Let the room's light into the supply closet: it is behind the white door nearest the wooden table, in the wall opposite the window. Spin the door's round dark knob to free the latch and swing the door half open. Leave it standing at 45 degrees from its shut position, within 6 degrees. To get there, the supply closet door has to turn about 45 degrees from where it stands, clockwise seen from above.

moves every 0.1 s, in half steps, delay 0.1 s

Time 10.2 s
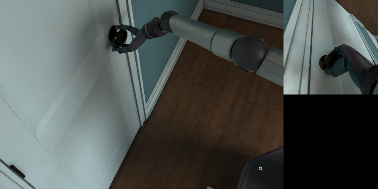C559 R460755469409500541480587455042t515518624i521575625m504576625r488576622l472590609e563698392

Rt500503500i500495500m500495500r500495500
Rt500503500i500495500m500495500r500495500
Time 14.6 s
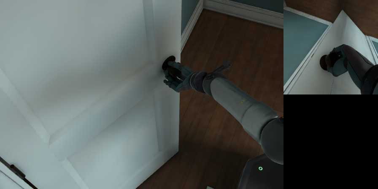C559 R513755427435502576498600496018t511529622i523566624m504558623r488560622l472588610e566678317

R580504379480530534500
R576504377481530535500
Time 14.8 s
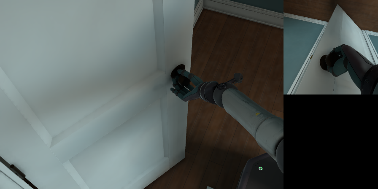C559 R520755417441501581488599490018t511529622i523566624m504558623r488560622l472588610e571677307

R569504378485528531500t503531488i497480494m501491496
R563504381491526522500i497478493
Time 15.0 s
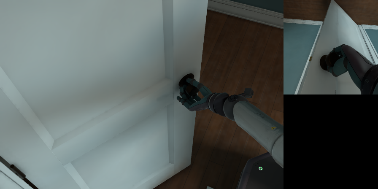C559 R526755407447501585477596485018t511529622i523567624m504558623r488560622l472588610e579676298

R553504391497524514500
R546504403498522507500
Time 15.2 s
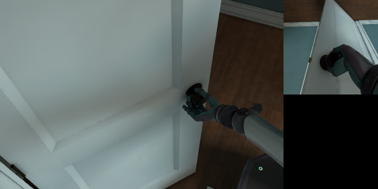C559 R532755397453501588471594483018t511529622i523567624m504558623r488560622l472588610e588677288

R535504421501520504500t504531488i497480494
R525504440501516501500
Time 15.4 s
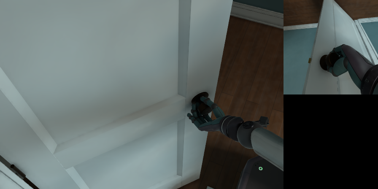C559 R535755388458501591468593484018t511529622i523566624m504558623r488560622l472588610e597678282

R518504461503512500500
R512504480t505531488i497478493
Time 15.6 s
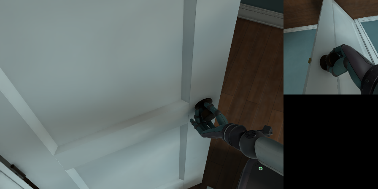C559 R537755383461501592467593485018t512529622i523567624m504558623r488560622l472588610e603678278

hold
hold
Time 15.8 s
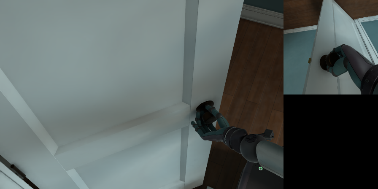C559 R538755382462501593467593486018t512529622i523567624m504558623r488560622l472588610e606678277

R506504500
hold
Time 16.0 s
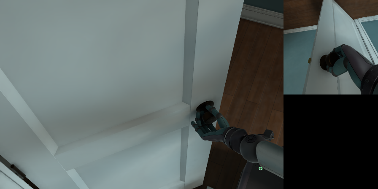C559 R537755382463501593467593486018t513529622i522567624m504558623r488560622l472588610e606678277

Rt503524492i498484496m500493497
Rt501508498i499494499m500498499
